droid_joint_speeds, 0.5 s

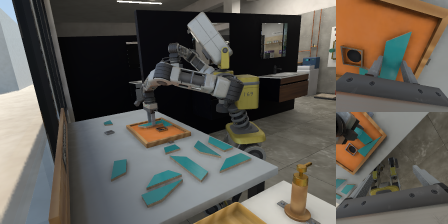R joints 139 47 -100 119 -48 97 -108, 300 -160 244, 0 0 -100, 0 -100 0, 110. L joints 109 4 -116 79 114 -71 98, 461 -19 36, 0 0 -100, 52 -85 0, 49. Torso joints 368. Base. Camera 245 1093 386, 10 -96 -25, -99 -8 -8

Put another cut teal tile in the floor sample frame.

[0.00, 0.00, 0.00, 0.00, 0.00, 0.00, 0.00, 0.00, -0.01, 0.00, 0.00, 0.00, 0.00, 0.00, 0.00, 0.41, 0.000, 0.000, 0.000, 0.000]
